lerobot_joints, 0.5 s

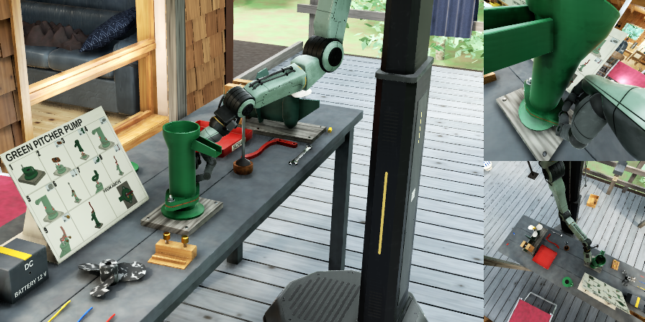R joints -65 7 76 -23 -49 60, 344 489 858, -8 23 -97, 94 34 0, 0, tips 22 41 129, 25 67 131, 8 53 77, -13 50 69. Torso joints 843. Base. Camera -606 2273 1761, 38 -84 -38, -91 -41 1
{"j1.pos": -65.3, "j2.pos": 6.5, "j3.pos": 75.7, "j4.pos": -22.9, "j5.pos": -48.5, "j6.pos": 59.9, "grip.pos": 0, "thumb_x.pos": 22.3, "thumb_y.pos": 41.1, "thumb_z.pos": 128.9, "index_x.pos": 25.1, "index_y.pos": 67.4, "index_z.pos": 131.1, "middle_x.pos": 8.4, "middle_y.pos": 52.6, "middle_z.pos": 77.1, "ring_x.pos": -13.3, "ring_y.pos": 49.9, "ring_z.pos": 68.8, "t1.pos": 843.2, "forward.pos": 0.0, "left.pos": 0.0, "turn_left.pos": 0.0}

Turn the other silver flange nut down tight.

{"j1.pos": -70.9, "j2.pos": 9.9, "j3.pos": 69.5, "j4.pos": -35.7, "j5.pos": -58.0, "j6.pos": 86.8, "grip.pos": 0, "thumb_x.pos": 25.4, "thumb_y.pos": 61.8, "thumb_z.pos": 118.0, "index_x.pos": 28.4, "index_y.pos": 48.3, "index_z.pos": 119.1, "middle_x.pos": 8.4, "middle_y.pos": 53.4, "middle_z.pos": 76.3, "ring_x.pos": -14.3, "ring_y.pos": 52.1, "ring_z.pos": 67.4, "t1.pos": 842.3, "forward.pos": 0.0, "left.pos": 0.0, "turn_left.pos": 0.0}
